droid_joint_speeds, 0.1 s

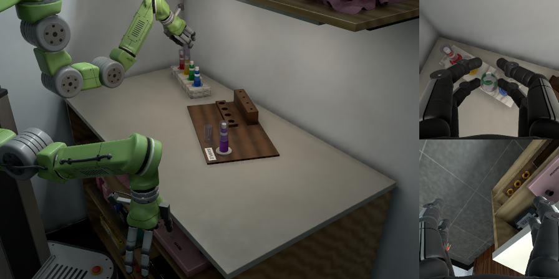R joints 4 9 71 28 127 139 33, 580 -235 841, 0 0 -100, 0 100 0, 126, tips 18 -74 147, 18 74 147, -18 74 147, -18 -74 147. L joints 63 7 63 67 139 116 -126, 348 731 1013, 28 62 -74, 91 -41 1, 20, tips 18 18 147, 18 -18 146, -18 -20 147, -18 21 147. Torso joints 603. Base. Camera 920 -890 1556, -25 83 -51, 96 28 -1

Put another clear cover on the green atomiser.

[0.00, -0.01, 0.01, 0.00, -0.01, 0.01, 0.00, 0.00, 0.000, 0.000, 0.000, 0.000, 0.000, 0.000, 0.000, 0.000, 0.000, 0.000, 0.000, 0.000, 0.01, 0.00, 0.00, 0.00, 0.01, 0.00, 0.00, 0.84, 0.000, 0.000, 0.000, 0.000, 0.000, 0.000, 0.000, 0.000, 0.000, 0.000, -0.011, 0.000, 0.000, 0.000, 0.000, 0.00]
